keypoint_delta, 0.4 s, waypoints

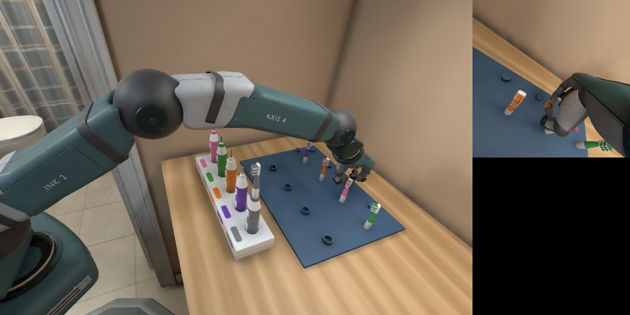R 315 443 472, -1 100 8, 98 0 20, 5, tips 18 32 106, 18 60 108, 6 44 66. Base. Camera 485, 1 61 79, 100 -2 0

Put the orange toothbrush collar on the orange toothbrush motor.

R428439494504501500493501499t500503499i501496498m500500499 B500500500
